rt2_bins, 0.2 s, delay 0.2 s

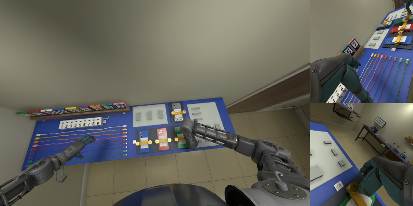R 184 -262 43, -2 1 -100, -93 -36 1, 27, tips 10 29 123, 24 71 125, 6 71 126, -10 40 66. L 251 415 155, 0 0 -100, -82 57 0, 96, tips 15 12 123, 21 -106 124, 4 -106 125, -13 -107 122. Base. Head -9 69. Camera 215 -8 865, 36 -5 -93, -15 -99 0

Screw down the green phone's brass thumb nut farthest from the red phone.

0 137 131 128 128 129 131 159 129 130 128 128 128 128 128 128 128 128 128 128 128 128 128 128 128 128 0 128 128 128 128 128 128 128 128 128 128 128 128 128 128 128 128 128
